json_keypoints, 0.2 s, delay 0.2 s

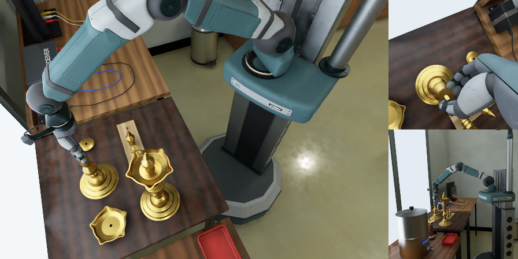R 606 -266 164, 8 59 -80, -9 -80 -60, 22, tips 15 27 124, 21 65 125, 5 63 125. Base. Camera 670 218 855, -43 -35 -83, -64 77 1
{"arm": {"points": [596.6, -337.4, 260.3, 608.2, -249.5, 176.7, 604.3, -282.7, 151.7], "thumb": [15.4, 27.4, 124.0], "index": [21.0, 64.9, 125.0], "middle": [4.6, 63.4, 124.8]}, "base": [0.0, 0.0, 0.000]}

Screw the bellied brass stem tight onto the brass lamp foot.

{"arm": {"points": [537.3, -297.5, 259.7, 609.5, -256.5, 172.0, 590.7, -267.2, 155.7], "thumb": [17.2, 35.2, 122.7], "index": [20.9, 60.6, 123.8], "middle": [3.9, 60.8, 123.9]}, "base": [-0.1, 0.0, 0.000]}
